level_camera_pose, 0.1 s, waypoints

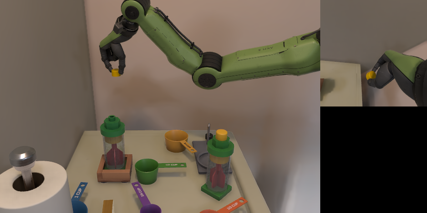R -140 272 895, 10 99 12, -83 2 56, 13, tips 16 27 124, 15 67 125, 7 44 68, -10 41 61. Base. Camera 553, 0 41 91, 100 0 0
R465568474510599512417502556013t500500500i500500500m500500500r500500500 B500500500

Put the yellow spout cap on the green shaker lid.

R465570470510599511418502557000t500505499i501496499m500500501r500500501
